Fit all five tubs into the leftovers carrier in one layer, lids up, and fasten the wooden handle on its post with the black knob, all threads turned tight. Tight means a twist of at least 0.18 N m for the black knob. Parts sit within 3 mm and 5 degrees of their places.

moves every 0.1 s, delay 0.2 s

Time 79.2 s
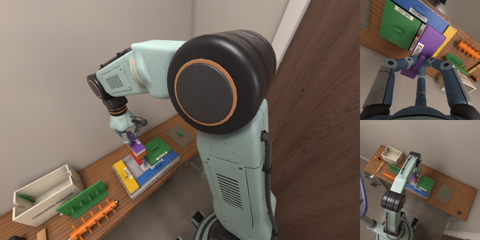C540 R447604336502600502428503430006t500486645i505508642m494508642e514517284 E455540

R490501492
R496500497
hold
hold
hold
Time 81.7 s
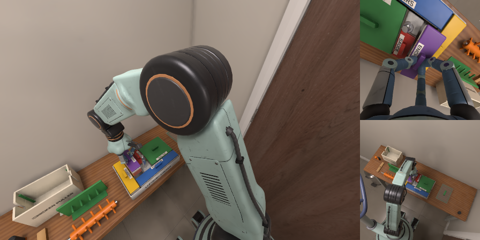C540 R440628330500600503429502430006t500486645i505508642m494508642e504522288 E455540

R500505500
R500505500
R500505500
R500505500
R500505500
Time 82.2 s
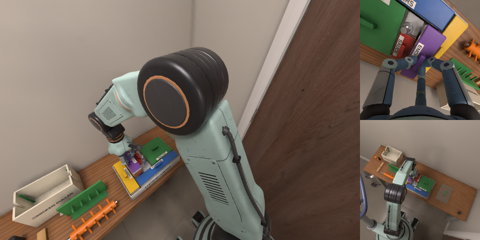C540 R440631330501600503429503430006t500486645i505508642m494508642e503523289 E455540

R500505500
R500504500
R500504500
R500504500
hold
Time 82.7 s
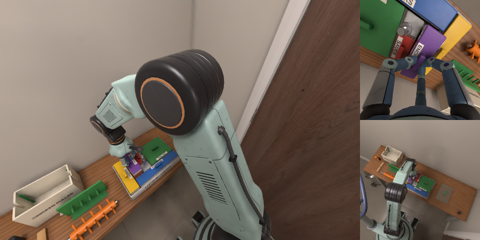C540 R440634330501600503429503430006t500486645i505508642m494508642e502523290 E455540

hold
hold
R500505500
R500511500
R500515500
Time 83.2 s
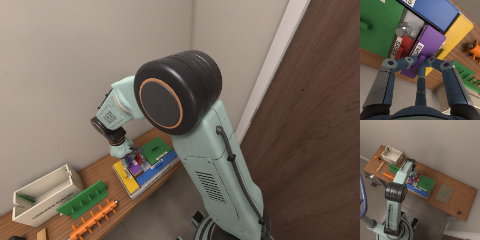C540 R440635331501600503429503430006t500486645i505508642m494508642e501524290 E455540

R500517500499501500500
R501513500
R501509500500500500500
hold
hold
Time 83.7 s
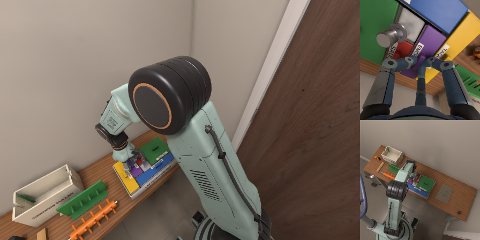C540 R440643330501600502429502430006t500486645i505508642m494508642e498526292 E455540

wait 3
Rt500512494i490492493m510492493
R500500500t500501500i499500500m501500500
R500499501t500498500i502501500m498501500
Rt500496500i503502500m497502500
R500499501t500493500i507502501m493502501
Rt500492501i510502503m490502503
R501498500t500495501i511502503m490502503
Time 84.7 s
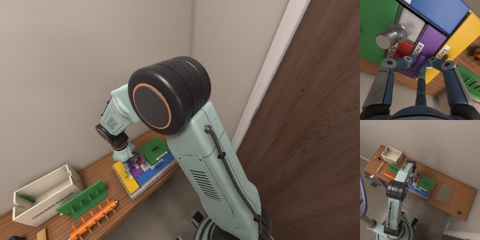C540 R440643331501600502429503430012t500483645i507510642m492510643e498526292 E455540

Ri508501503m492501503
R500499500i505501502
hold
Ri502500500m498501500
hold
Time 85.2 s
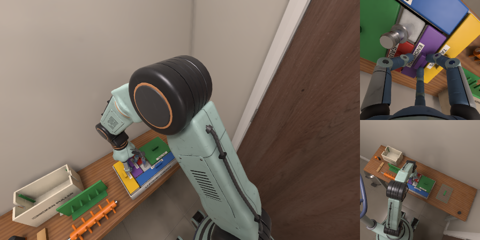C540 R440642331501600502429503430029t500476646i519512646m481512646e498526292 E455540

R500499500i501500500
R500493500
R500484499
R497470496500500501500
R493459491501499503500t500493500i506503500m495503500
R485456481502499508500t500491500i508504500m493504500
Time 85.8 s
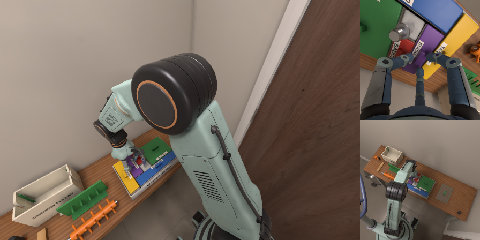C540 R440637330501600502429503430033t500476646i521512646m479513646e500525291 E455540

R477460470502499513500i507504500
R470472461503498517500
R465485456504498519500
R462493453503498518500
R461497453502498515500
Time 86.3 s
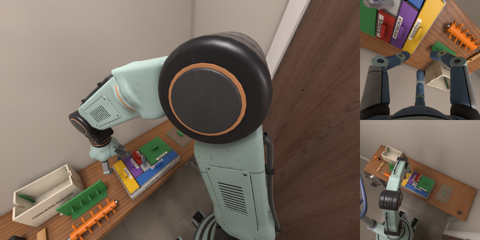C540 R430618318483598507431493428049t500467646i528516646m472516646e511517281 E455540

R461499454502499509500
R460500452
R459501452499500498500
R459503452497501493500
R458504453496501487500
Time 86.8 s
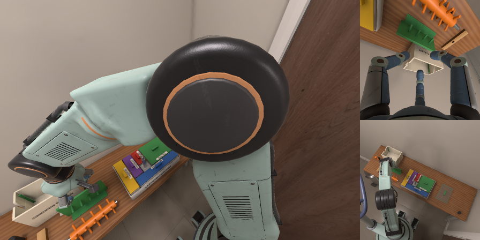C540 R406615290463592511435483426050t500467646i529516647m472516646e508517276 E455540

R458507454496501483500
R461517456496502482500
R463527459496502483500
R472539469497501487500
R481547479497501491500
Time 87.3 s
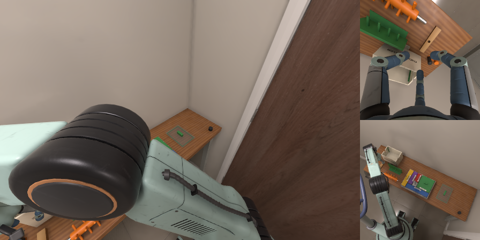C540 R384621265491599506429497429050t500467646i529516647m472516646e478534269 E455540

R489543489498500496500
R495535496499500499500
R499525500
R500515501
R500506500
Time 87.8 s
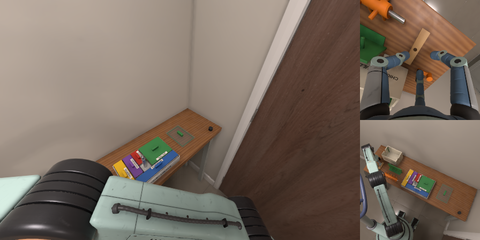C540 R377642256503600502429504430050t500467646i529516647m472516646e459556263 E455540

hold
R500500500
hold
hold
R501504502
R502510504
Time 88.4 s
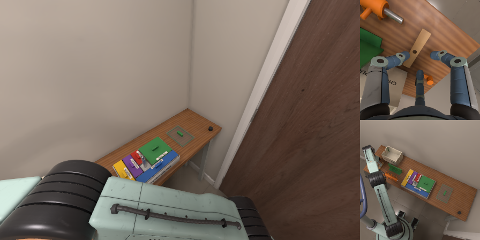C540 R377646256503600502429504430050t500467646i529516647m472516646e459557263 E455540

R503517505501501500500
R503521505
R502518503
R501511501
R500505500
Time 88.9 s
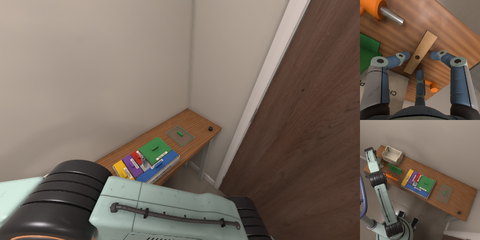C540 R378653259503600503428504431050t500467646i529516647m472516646e458558264 E455540

hold
R500500500
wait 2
R500501500
R500503500499500501500
R500504500
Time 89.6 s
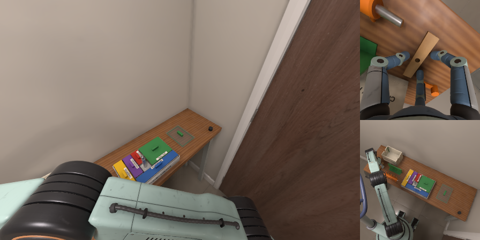C540 R379656259503600503428504431050t500467646i529516647m472516646e457559264 E455540

R500503501
R500503500
R500502500
R500500500
hold
Rm499500501
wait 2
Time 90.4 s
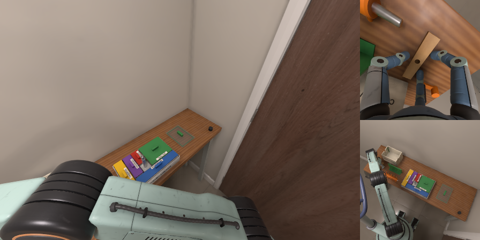C540 R379657259502600502428503431050t500467646i529516646m472516647e457559264 E455540

hold
Rt500505500i496498500m504497500
R501500500501500499500
Rt500505500i496498500m505497500
Rt500505500i496498500m505498500
Rt500505500i496498500m505498500
Rt500505500i496498500m505497500
Rt500499500i496498500m505497500
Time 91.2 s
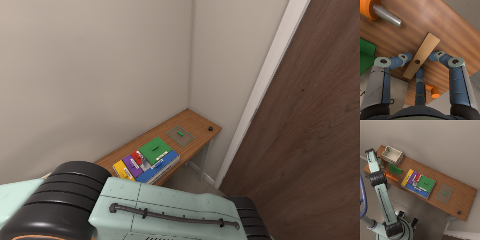C540 R379657259503600503428504431039t500473646i525514646m476513647e457559264 E455540

Rt500499500i496497500m500499500
Ri496497500
Ri496497500
Ri496497500
R499500501499500500500i495497500
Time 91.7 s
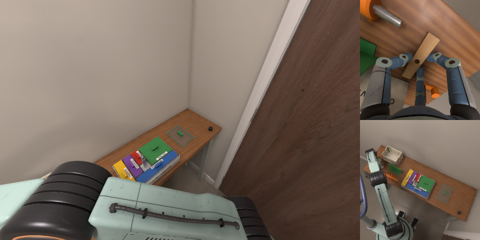C540 R379657259503600503428504431032t500473647i519512647m480512647e457559264 E455540

Rt500504498i497497498m505497498
Rt500507498i495496497m507496497
hold
Rt500507498m503496499
Rt500506498i498495498
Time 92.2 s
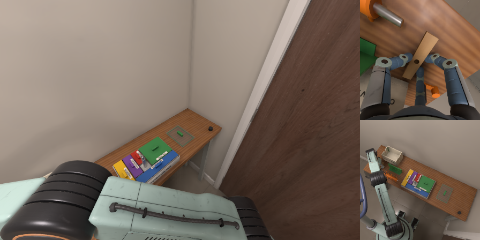C540 R379657259503600502428503431028t500474647i515510646m482511646e457560264 E455540

R500499500m500496500
R500493500
R500485500
R500471500
R501458500500501500500i499494499m501496499
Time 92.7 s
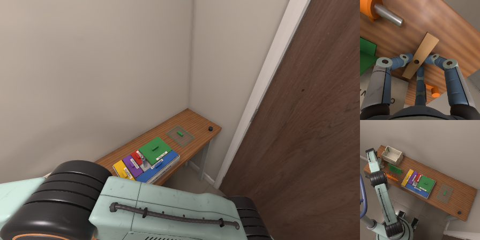C540 R379656259503600502428503431026t500474647i514510646m483511646e457559265 E455540

R504449503500502500500
R508447508500505500500
R516451515500509500500
R524455523500513500500
R531466530500518499500i499495498m499496499
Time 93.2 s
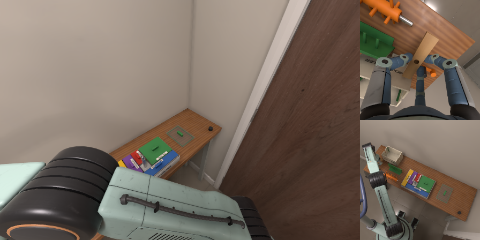C540 R380636260502600502426503432026t500474647i515510646m484510646e464549265 E455540

R536477534500521499500
R540486538500523500500
R542492539500524500500
R542496539500524499500
R541498539500524499500
